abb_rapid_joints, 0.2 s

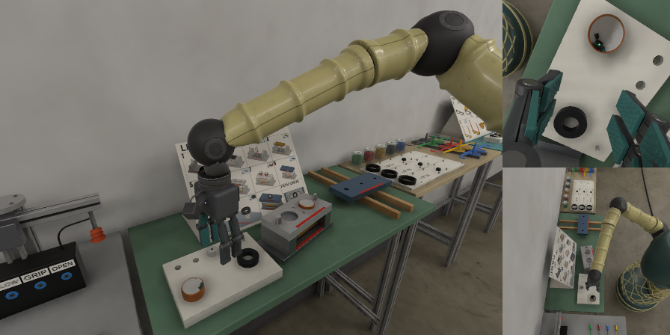R joints 128 2 61 92 -49 -68 -26, 659 214 113, 0 0 -100, 99 13 0, 62. Torso joints 507. Camera 264 410 475, 75 -54 -38, -59 -81 -2
MoveAbsJ [128.5,1.9,61.3,92.0,-48.8,-67.7,-25.8], vmax, fine, tool0;
g_MoveTo 61.7;
Set_torso [507.2];

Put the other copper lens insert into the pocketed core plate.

MoveAbsJ [127.3,-2.3,61.9,88.5,-48.3,-67.3,-24.7], vmax, fine, tool0;
